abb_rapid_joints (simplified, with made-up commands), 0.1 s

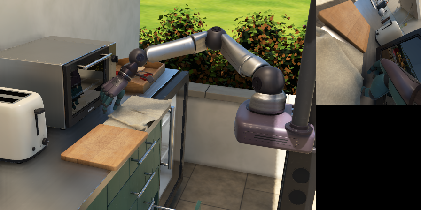R joints 44 74 77 85 -58 40 -49, 658 73 945, 29 -7 -96, 31 95 2, 27, tips 15 17 124, 15 76 126, 6 44 74, -10 40 66, -21 39 60. Torso joints 700. Camera 30 1467 1535, 27 -90 -35, -95 -30 3
MoveAbsJ [44.1,74.3,77.4,84.8,-58.2,39.5,-48.5], v10, fine, tool0;
g_MoveTo 27.4;
Set_thumb [14.9,17.4,124.4];
Set_index [14.8,76.1,125.6];
Set_middle [6.4,43.5,74.5];
Set_ring [-9.8,40.2,66.4];
Set_little [-20.9,39.4,59.6];
Set_torso [700.1];

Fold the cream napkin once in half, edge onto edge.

MoveAbsJ [44.2,74.3,77.0,85.4,-58.5,38.9,-48.1], v30, fine, tool0;
g_MoveTo 27.6;
Set_thumb [14.6,17.4,124.4];
Set_index [14.6,75.8,125.0];
Set_middle [5.6,43.5,74.2];
Set_ring [-9.8,40.3,67.0];
Set_little [-20.7,39.5,59.7];
